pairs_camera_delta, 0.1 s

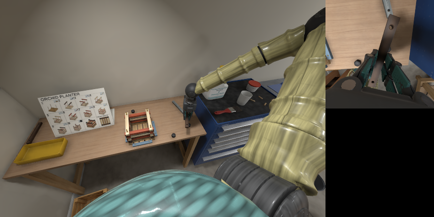R 175 55 847, 1 69 72, 99 8 -9, 21. Base. Head -27 46. Camera 782, 0 -69 -72

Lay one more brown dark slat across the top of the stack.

position x=-49 y=-8 z=-40 rotation rx=-0.5 ry=+8.0 rz=+9.0 grip=-21 | base forward=+0 left=+0 turn_left=+0.0
